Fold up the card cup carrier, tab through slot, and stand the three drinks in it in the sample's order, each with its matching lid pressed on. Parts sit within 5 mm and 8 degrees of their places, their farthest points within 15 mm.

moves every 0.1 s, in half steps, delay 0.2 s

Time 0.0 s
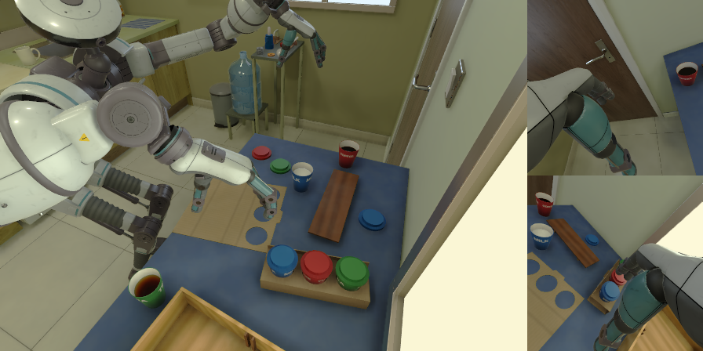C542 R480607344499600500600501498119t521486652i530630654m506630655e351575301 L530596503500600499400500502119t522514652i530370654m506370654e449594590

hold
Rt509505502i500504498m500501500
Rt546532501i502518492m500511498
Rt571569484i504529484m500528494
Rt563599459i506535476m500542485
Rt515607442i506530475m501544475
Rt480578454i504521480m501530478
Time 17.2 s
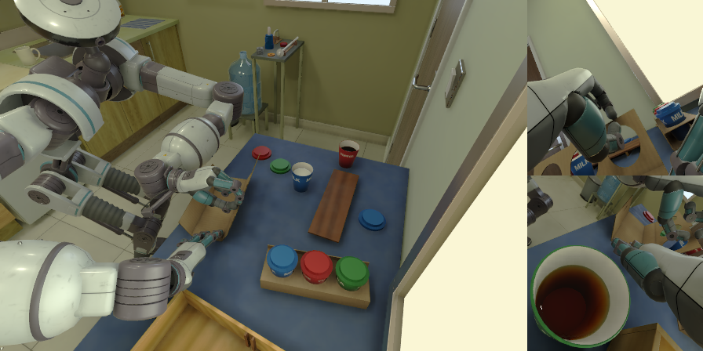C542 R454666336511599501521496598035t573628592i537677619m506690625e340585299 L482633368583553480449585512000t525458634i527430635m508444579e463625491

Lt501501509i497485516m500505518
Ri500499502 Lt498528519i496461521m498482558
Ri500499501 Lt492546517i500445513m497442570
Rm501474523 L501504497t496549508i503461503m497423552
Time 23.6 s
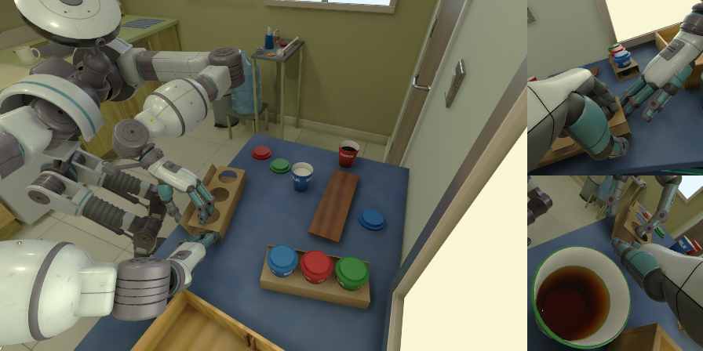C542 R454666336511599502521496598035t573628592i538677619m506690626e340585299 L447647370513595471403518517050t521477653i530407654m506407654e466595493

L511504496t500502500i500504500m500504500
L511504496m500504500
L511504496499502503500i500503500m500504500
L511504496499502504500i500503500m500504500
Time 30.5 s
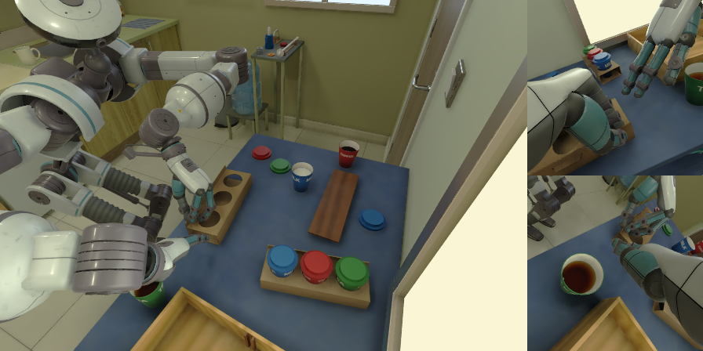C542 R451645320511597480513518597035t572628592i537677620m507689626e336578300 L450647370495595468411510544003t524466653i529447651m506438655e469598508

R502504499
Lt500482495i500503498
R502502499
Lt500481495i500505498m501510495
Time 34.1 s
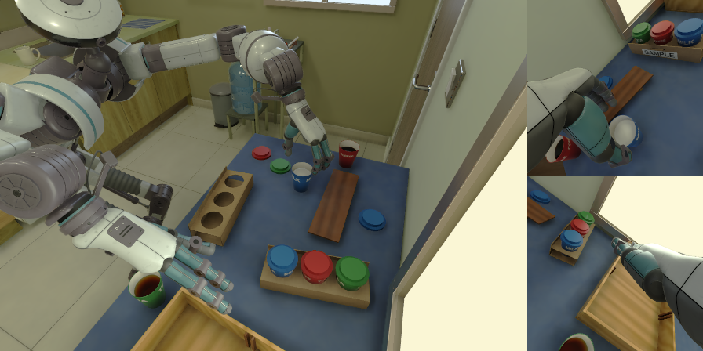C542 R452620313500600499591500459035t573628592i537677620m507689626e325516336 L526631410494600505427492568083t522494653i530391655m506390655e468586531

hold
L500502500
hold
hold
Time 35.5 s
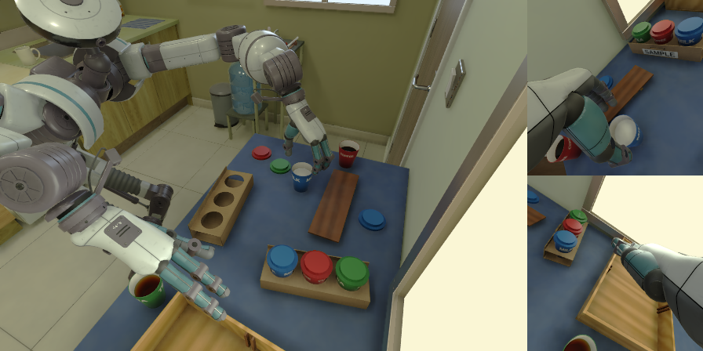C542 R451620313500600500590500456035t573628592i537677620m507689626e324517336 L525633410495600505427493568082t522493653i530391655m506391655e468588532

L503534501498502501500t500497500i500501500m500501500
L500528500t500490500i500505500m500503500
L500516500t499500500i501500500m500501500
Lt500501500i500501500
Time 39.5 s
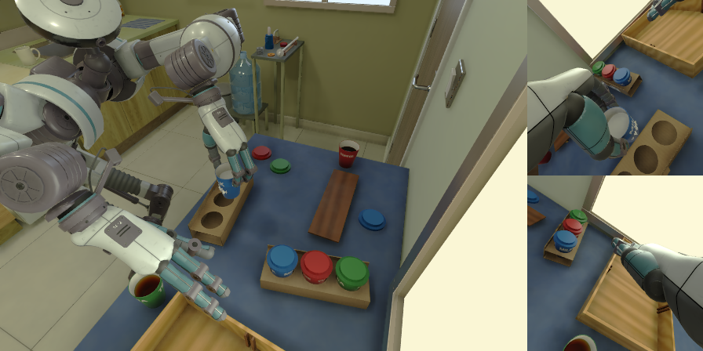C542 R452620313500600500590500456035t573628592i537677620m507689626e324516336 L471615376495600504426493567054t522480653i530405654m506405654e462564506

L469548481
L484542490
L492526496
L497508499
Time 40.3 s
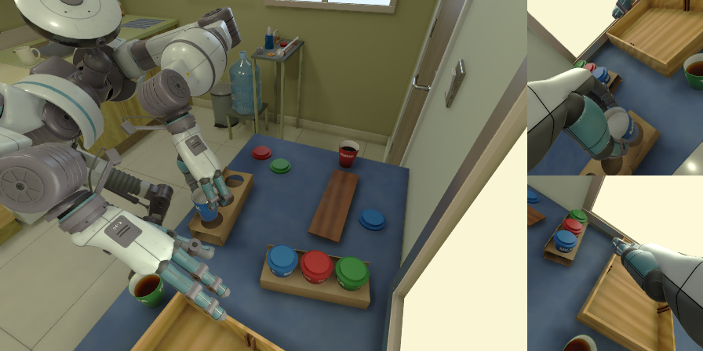C542 R451620313500600500590500456035t573628592i537677620m507689626e324517336 L460626370494600505425492566054t522480653i530405654m506405654e462566500

L501498502
L503498501499500498500
hold
hold
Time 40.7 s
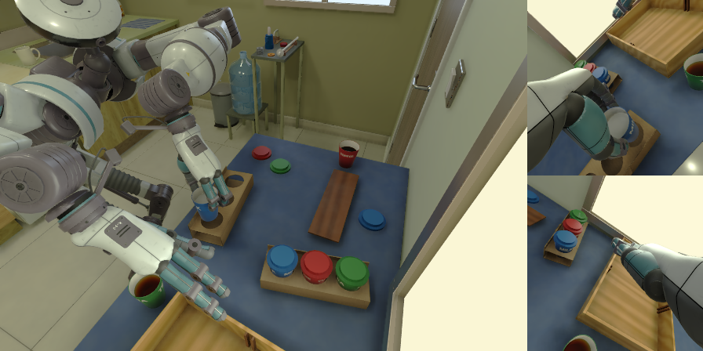C542 R452620313500600500590500456035t573628592i537677620m507689626e324517336 L461626370494600505425492566054t522480653i530405654m506405654e462566500

hold
L500514500
L501532502
L501550502
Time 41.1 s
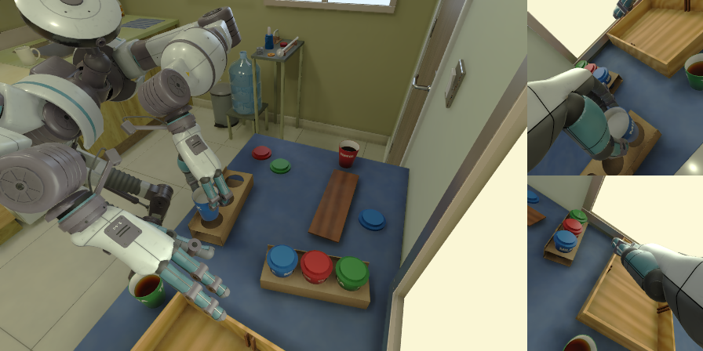C542 R451620313500600500590500456035t573628592i537677620m507689626e324517336 L461626370495600504425493566054t522480653i530405654m506405654e462566500

L500554500e506522498
L500552500e505520494
L498544501
L500532500
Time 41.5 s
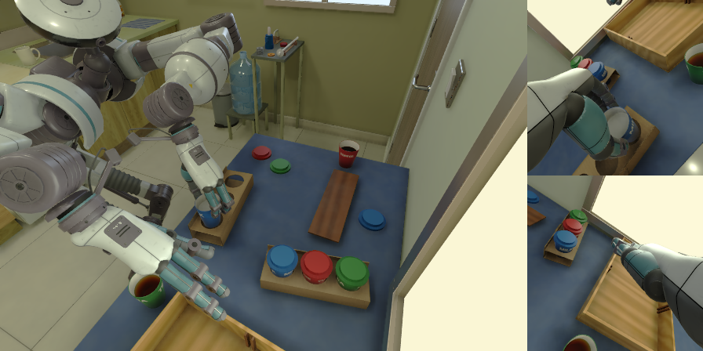C542 R452620313500600500590500456035t573628592i537677620m507689626e324517336 L461636370495600504425493566054t522480653i530405654m506405654e463571499

L500522500e506528500
L500508500e506526498
Le504516499
hold
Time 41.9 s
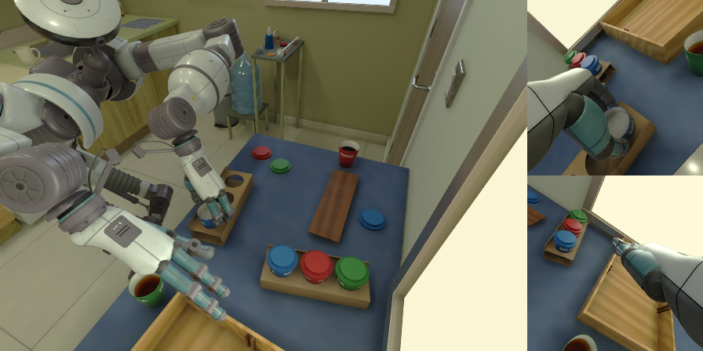C542 R451620313500600500590500456035t573628592i537677620m507689626e324517336 L461642370495600504425493566054t522480653i530405654m506406654e464576499

hold
L500506500t501494500i500504500m500501500
Lt500498500i500501500
Lt500501500i500499500m500499500
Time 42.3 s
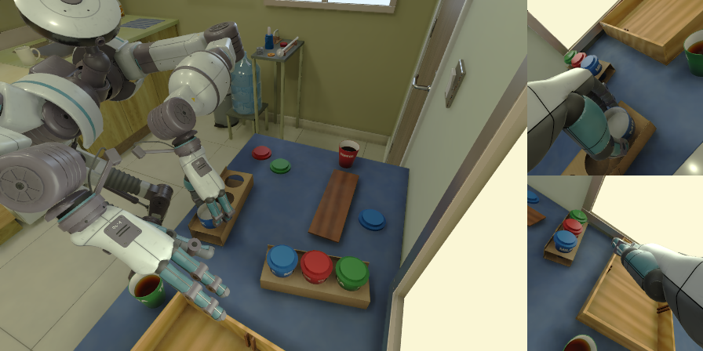C542 R451620313500600500590500456035t573628592i537677620m507689626e324516336 L461642370495600504425493566054t522480653i530405654m506406654e464577499

hold
Lt500501500i500499500m500499500
Li500499500m500499500
Lt500503500i500497500m500496500
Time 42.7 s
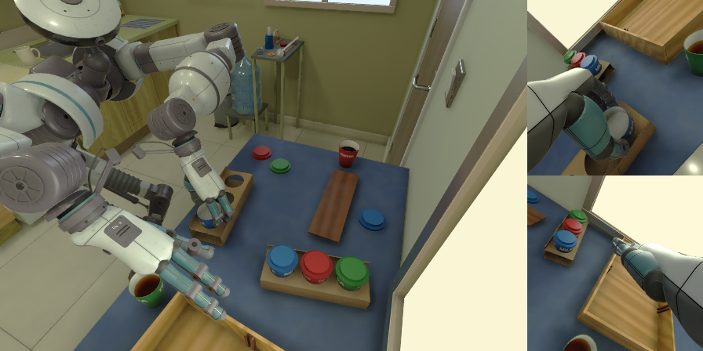C542 R451620313500600500590500456035t573628592i537677620m507689626e324516336 L461642370495600504425493566057t521482653i530404654m506405654e465577499

Lt500507500i500492500m500492500
Lt500510500i500490500m500490500
Lt500509500i500490500m500490500
hold
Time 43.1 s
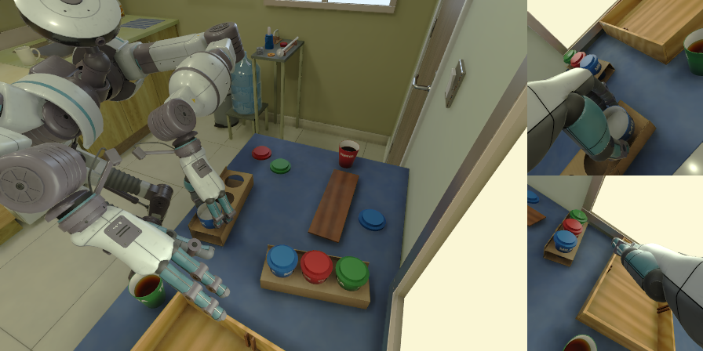C542 R451620313500600500590500456035t573628592i537677620m507689626e324516336 L461643370495600504425493566068t521486653i530398655m506399654e465577499

hold
hold
hold
hold
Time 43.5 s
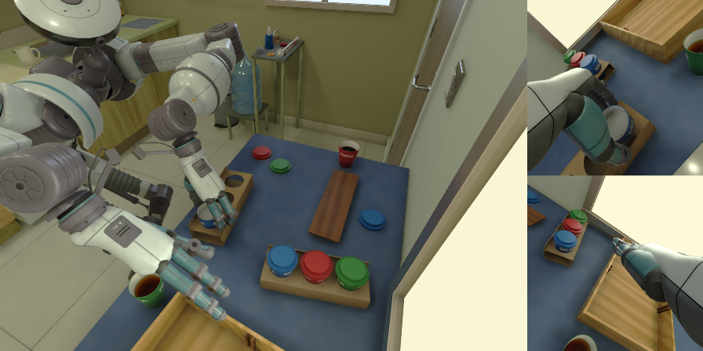C542 R451620313500600500590500456035t573628592i537677620m507689626e324516336 L461643370495600504425493566082t521493653i530390655m506391654e465577499

hold
hold
hold
hold
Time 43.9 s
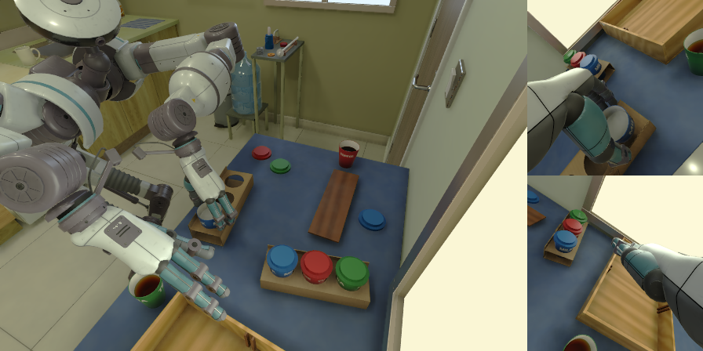C542 R451620313500600500590500456035t573628592i537677620m507689626e324516336 L461643370495600504425493566082t521493653i530390655m506391654e465577499

L500496500
L502490499
L503476501
L506462505
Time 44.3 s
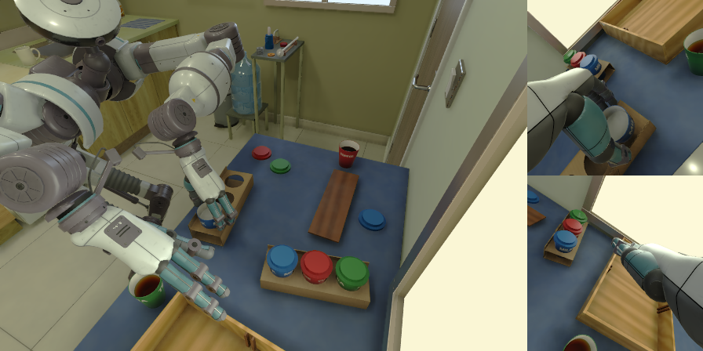C542 R451620313500600500590500456035t573628592i537677620m507689626e324516336 L461642370495600504425493566082t521493653i530390655m506391654e464577499

L516450512e495470512
L531448519500498500500
L553458534
L573474546500496500500
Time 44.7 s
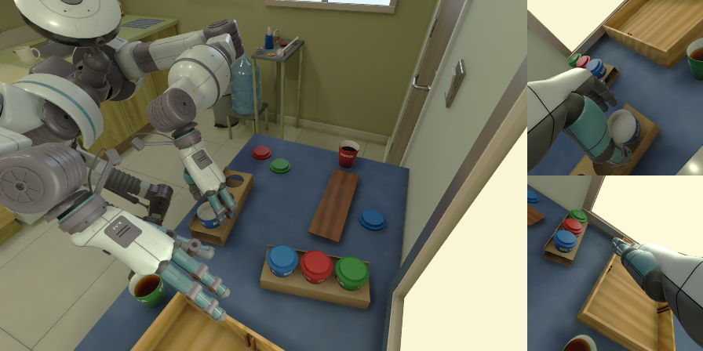C542 R451620313500600500590500456035t573628592i537677620m507689626e324516336 L463634372495600504425493566082t521493653i530390655m506391654e464572502

L588488554500496500500e509506554
L594496558500496500500e508506558
L595500560500496500500e507510556
L595498560500494500500e506512553
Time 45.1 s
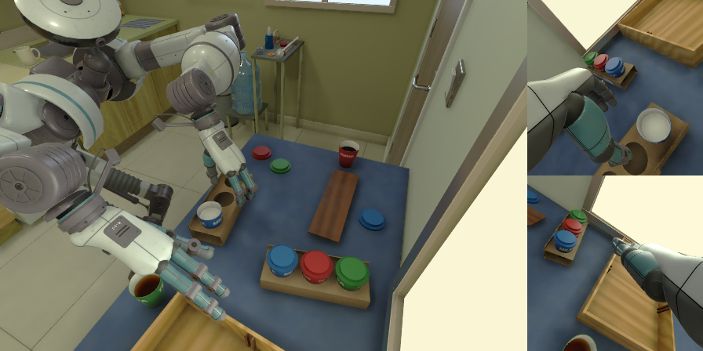C542 R452620313500600500590500456035t573628592i537677620m507689626e324517336 L478629381495600504424493564082t521493653i530390655m506391654e466573513

L595504560e506518551
L596500560500496500500e504516547
L596502560500494500500e503512541
L596500560
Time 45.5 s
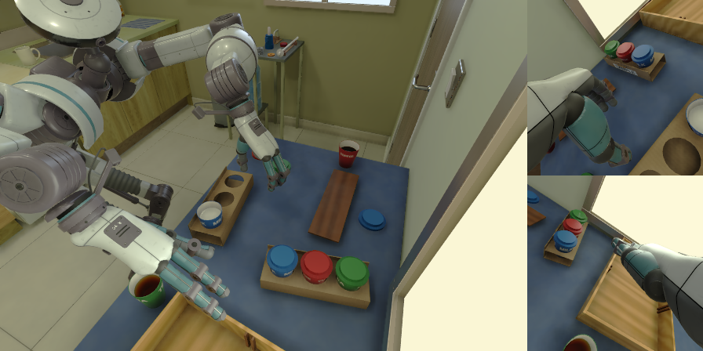C542 R451620313500600500590500456035t573628592i537677620m507689626e324517336 L498629394494600504422493562082t521493653i530390655m506391654e467576524

L596500560500494500500
L595502560
L596500560499496498500e500512527
L596500560499496498500e500508521
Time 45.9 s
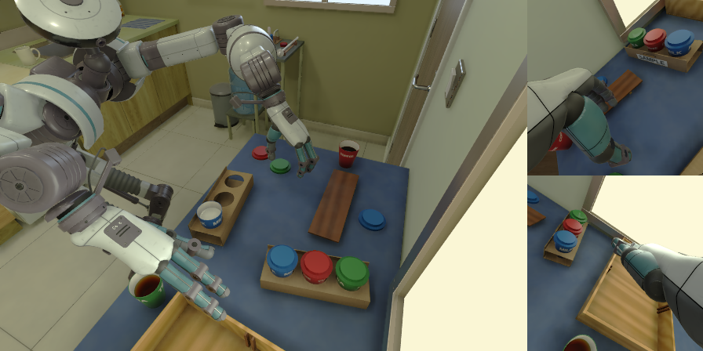C542 R451620313500600500590500456035t573628592i537677620m507689626e324517336 L518629407493600504419492559082t521493653i530390655m506391654e467579531

L595498560501494497500e500504513
L595502560502494499500e501512508
L596496558499494498500e501510504
L594506558e504520499
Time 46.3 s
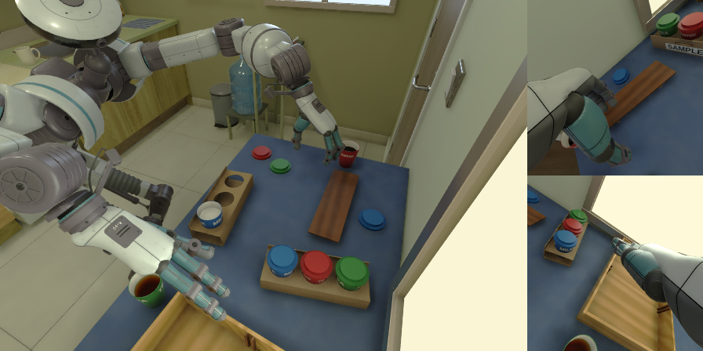C542 R451620313500600500590500456035t573628592i537677620m507689626e324516336 L538629419494600504418493556082t521493653i530390655m506391654e467581534

L593500556499496498500e501512496
L586500554500496500500
L574498548499496498500
L560502538501496497500
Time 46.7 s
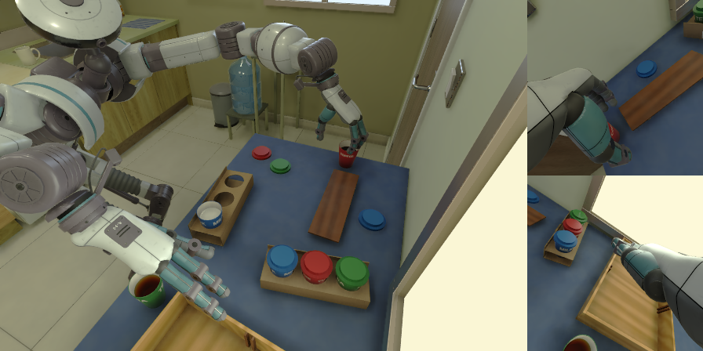C542 R452620313500600500590500456035t573628592i537677620m507689626e324517336 L558630432493600503416493554083t521493653i530390655m506391654e468584532

L534502521
hold
L500498500
hold
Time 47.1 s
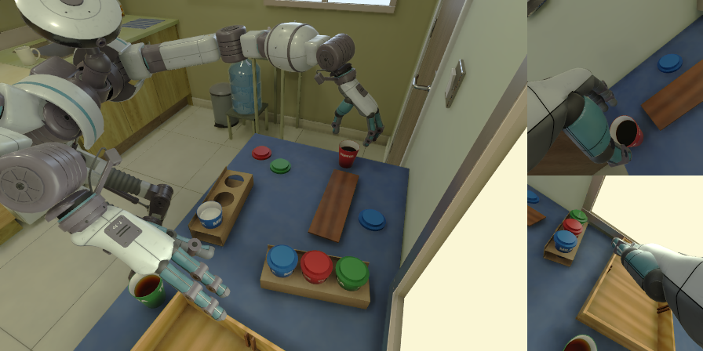C542 R452620313500600500590500456035t573628592i537677620m507689626e324517336 L568630438494600504415493552083t521493653i530390655m506391654e468586530

L500502500t500496500i500502500m500502500
L500518500t500494500i500505500m500505500
L501536502i500505500
L501544504t500496500i500502500m500501500e502518508
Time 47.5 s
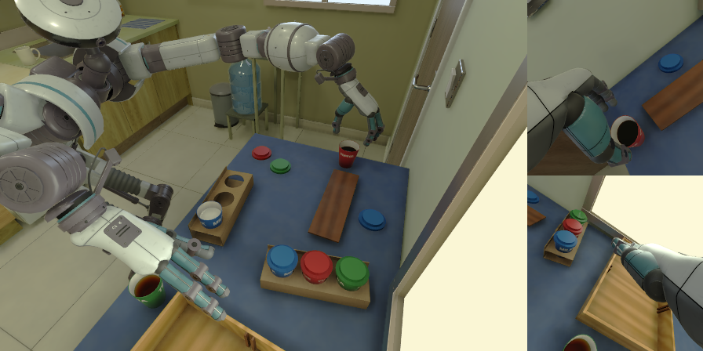C542 R451620313500600500590500456035t573628592i537677620m507689626e324517336 L568630438494600504415493552080t521492653i530391655m506392654e468586530

L503542503t500493500i500504500m500502500e502516506
L501536502t500500501i500501500m500501500e500514506
L500532500t500502500i500501500
L499516498t500503500
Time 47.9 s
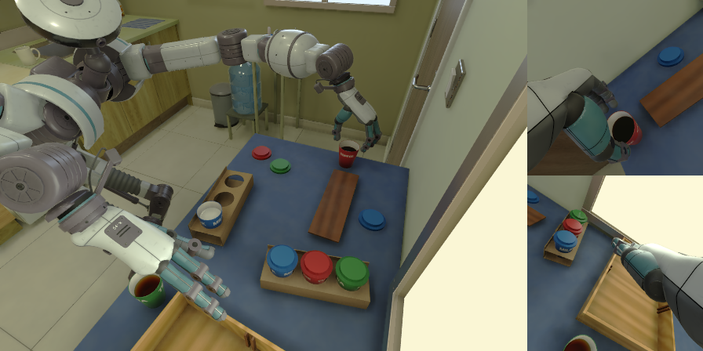C542 R452620313500600500590500456035t573628592i537677620m507689626e324517336 L568638439494600504415493552069t522485653i530396655m506395654e469590531

hold
hold
hold
hold
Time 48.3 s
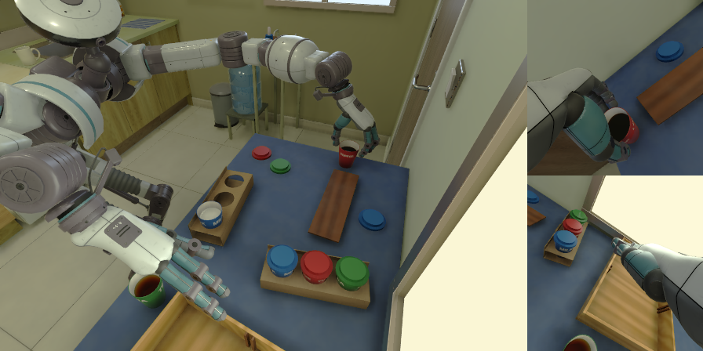C542 R452620313500600500590500456035t573628592i537677620m507689626e324516336 L568642439494600504415493552071t521488653i530397655m506396654e469591531

hold
Lt500496500i500504500m500503500
Lt500495500i500505500m500507500
Lt500495500i500505500m500505500
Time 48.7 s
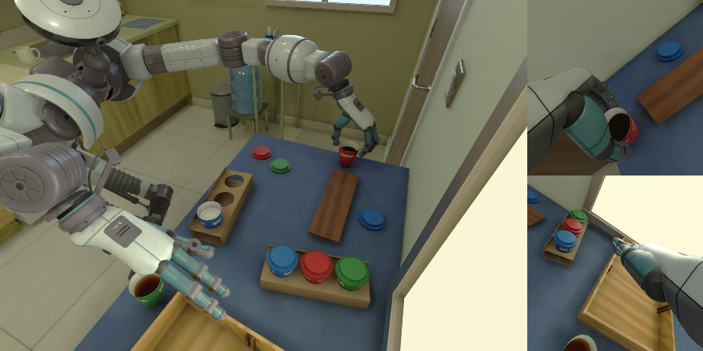C542 R451620313500600500590500456035t573628592i537677620m507689626e324516336 L568641439494600504415493552071t521487653i530397655m506396654e469591531

Lt500496500i500505500m500505500
Lt500501500i500501500m500501500
Lt500497500i500502500
Lt500493500i500503500m500501500
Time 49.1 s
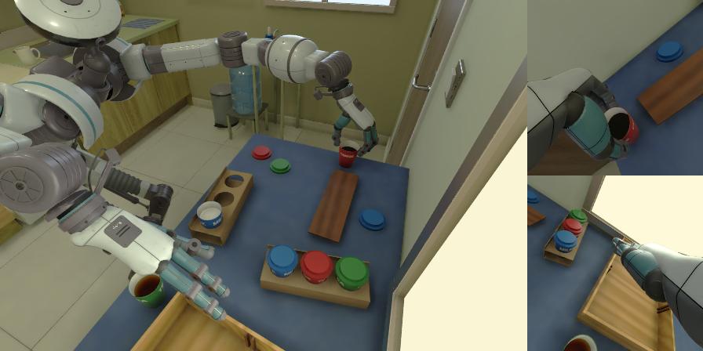C542 R451620313500600500590500456035t573628592i537677620m507689626e324516336 L568641439494600504415493552061t521484653i530402655m506402654e469591531

Lt500490499i500505499
Lt500492499
Lt501491499i500508499m500504499
hold
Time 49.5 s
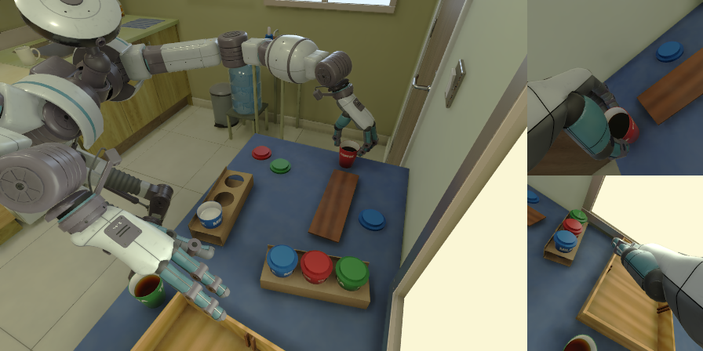C542 R451620313500600500590500456035t573628592i537677620m507689626e324516336 L568641439494600504415493552058t521481653i530402654m506403654e469591531

hold
Lm500503500
L500494500
L500482500
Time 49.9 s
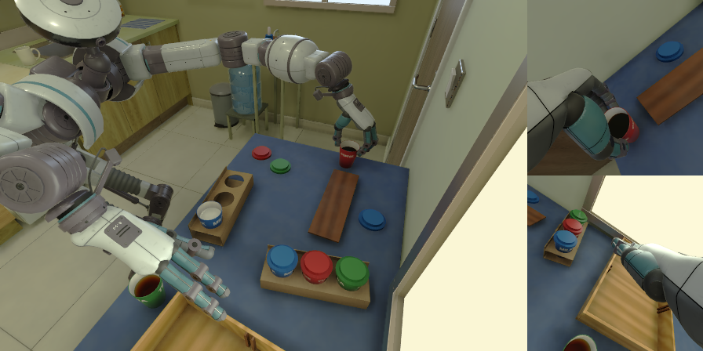C542 R451620313500600500590500456035t573628592i537677620m507689626e324516336 L568642439494600504415493552056t521481653i530404654m506405654e469591531

L498462501
L496440499
L488422495t501490499i499507499m500503499
L476416489e495452497
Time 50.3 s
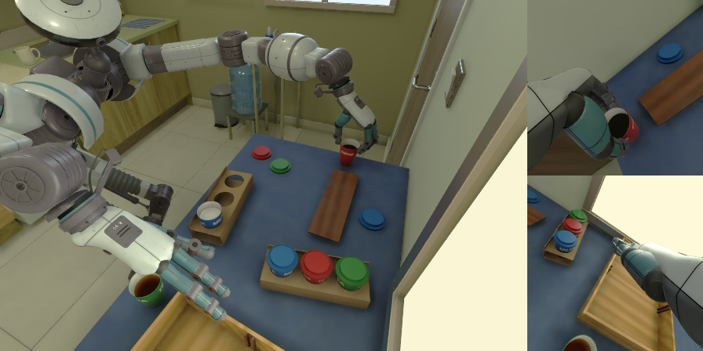C542 R452620313500600500590500456035t573628592i537677620m507689626e324516336 L568637439494600504415493552055t521481653i530404654m506405654e469588531

L457420478e493450504
L438432471e492454513
L423450463e490462520
L413466458500502500500e493472519
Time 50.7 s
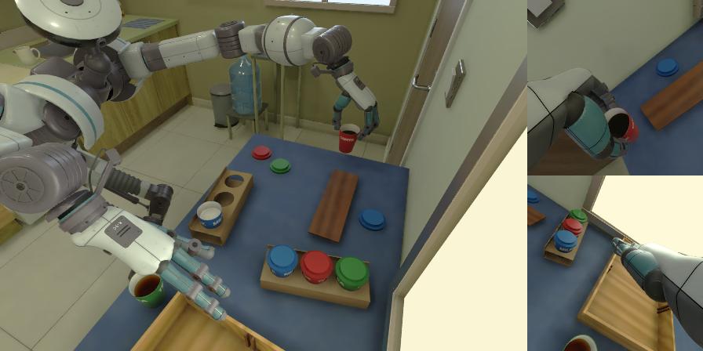C542 R452620313500600500590500456035t573628592i537677620m507689626e324517336 L562620435495600504415493552054t521480653i529405654m506406654e467579533

L406486454e495482516
L403490451e493478513
L399500452e494480508
L399498452501502502500e495484504
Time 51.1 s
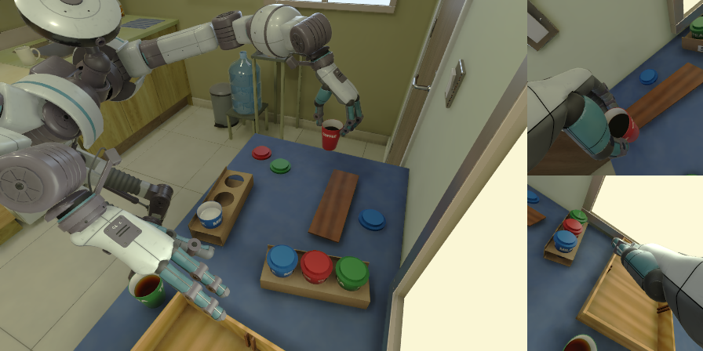C542 R452620313500600500590500456035t573628592i537677620m507689626e324517336 L543614427495600504415494553054t522480653i529405654m506406654e466574537

L399498452e495482497
L400500450e496482489
L400500450e496480482
L400500450e497482478
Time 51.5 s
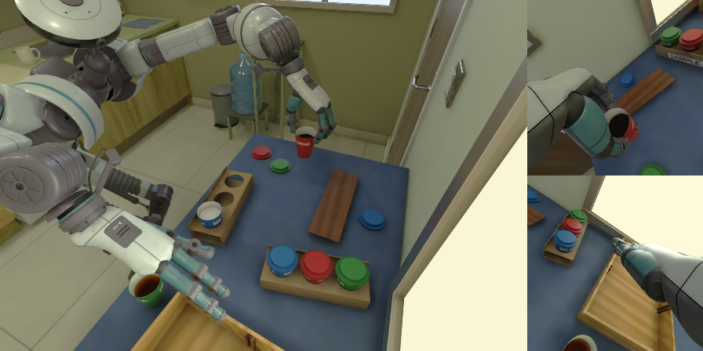C542 R452620313500600500590500456035t573628592i537677620m507689626e324517336 L522614416495600504416494553054t522480653i529405654m506406654e465570536

L399500452501502502500e497482476
L398500450e495478472
L399500452
L400500450500502500500
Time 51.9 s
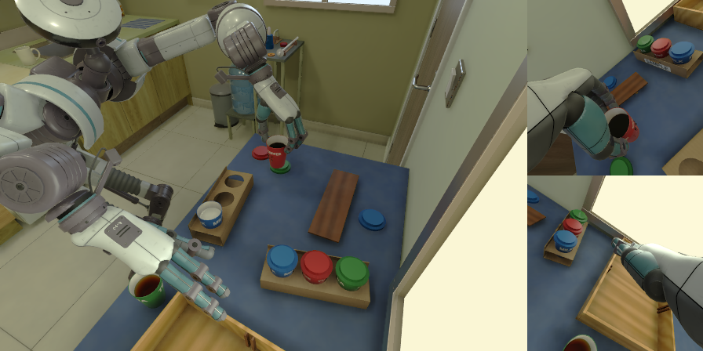C542 R452620313500600500590500456035t573628592i537677620m507689626e324517336 L501614406495600504416493554054t522480653i529405654m506406654e464565531

L403504451e496484459
L405508452e494482456
L416518459t500491499i501507500e496488459
L431530467e499500465
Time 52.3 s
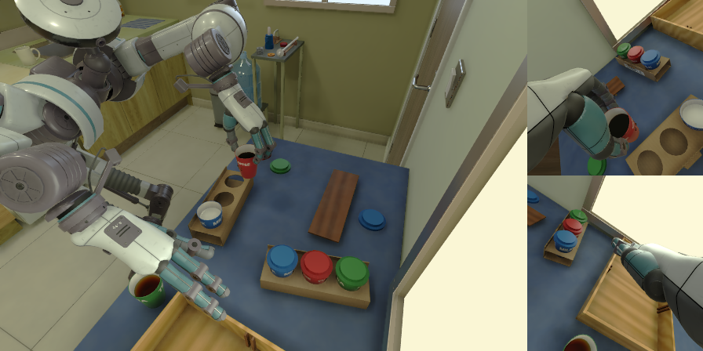C542 R451620313500600500590500456035t573628592i537677620m507689626e324517336 L481615396495600504416494555054t522480653i529405654m506406654e463562523

L454542479e502510474
L472544486501502502500
L487534493
L496516499
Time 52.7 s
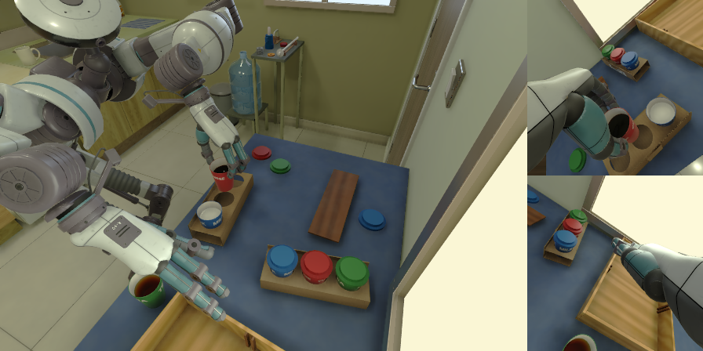C542 R451620313500600500590500456035t573628592i537677620m507689626e324517336 L468622390495600504416493555054t521480653i530405655m506406654e463563517

hold
L500498500
hold
Lt500492499m500502500
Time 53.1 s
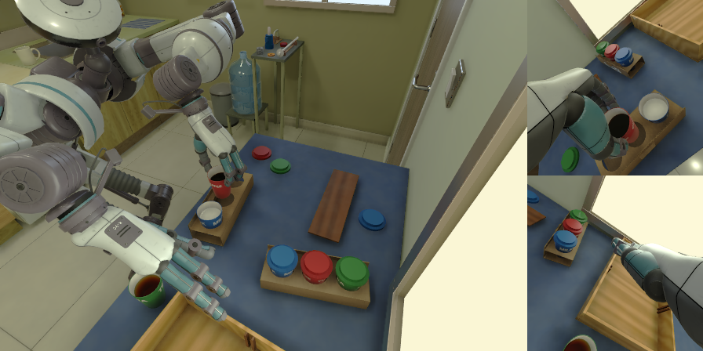C542 R452620313500600500590500456035t573628592i537677620m507689626e324517336 L467625389494600504417493555054t521480653i530405655m506406654e463564516

Li499506499
hold
hold
L500516500
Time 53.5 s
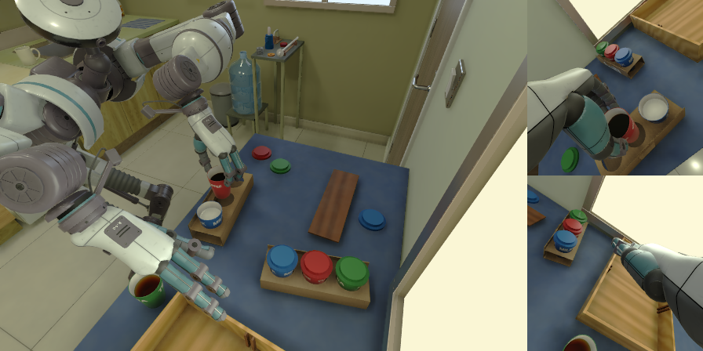C542 R452620313500600500590500456035t573628592i537677620m507689626e324517336 L467625389494600504417493555054t521480653i530405655m506406654e463564516

L500534500
L501550502
L501554502e506520498
L500552500
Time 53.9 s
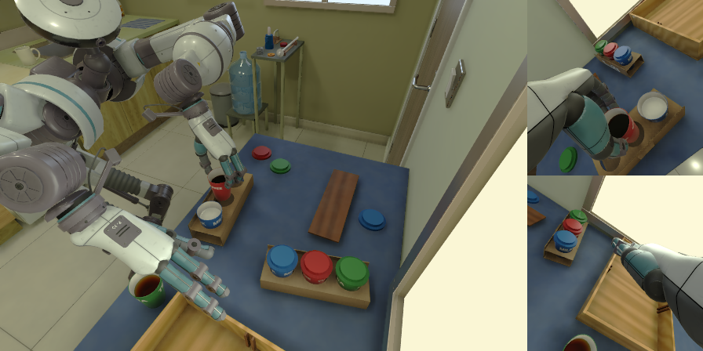C542 R451620313500600500590500456035t573628592i537677620m507689626e324517336 L467629389494600505417493555054t521480653i530405655m506406654e464568516

L499542498
L500532500
L498522501
Lt502492499
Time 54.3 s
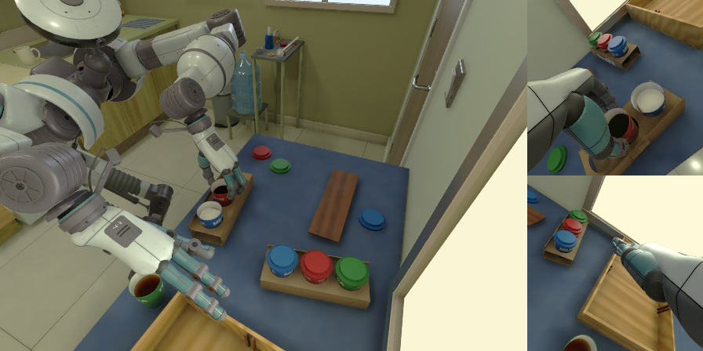C542 R451620313500600500590500456035t573628592i537677620m507689626e324517336 L467639389494600505417493555054t521480653i530405655m506406654e466572516

L500504500
hold
hold
hold
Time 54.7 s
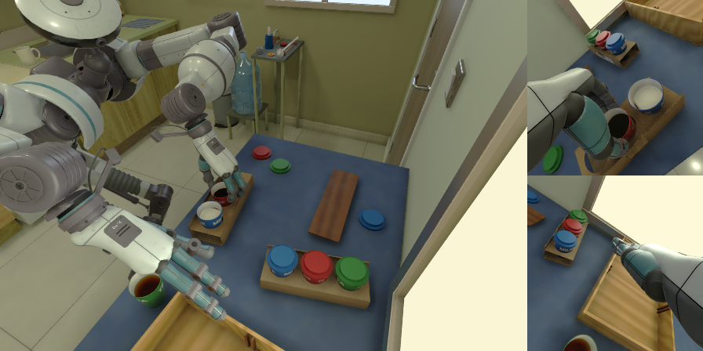C542 R451620313500600500590500456035t573628592i537677620m507689626e324517336 L467641389494600504417493555054t521480653i530405654m506406654e466573516

Rt511492505i499494506m500498502
Rt527461525i496480519m499487512
Rt517424547i495470525m499469522
Rt476396556i494462525m499453523
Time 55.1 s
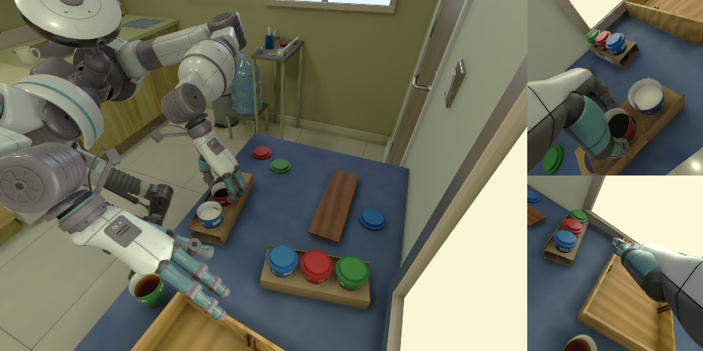C542 R451620313500600500590500456037t579624594i537674624m507688628e324517336 L467641389494600504417493555054t521480653i530405654m506406654e466573516

Rt427396538m500459515
Rt437432516i498482508m500473506
Rt458465499m500488502
Rt484486496
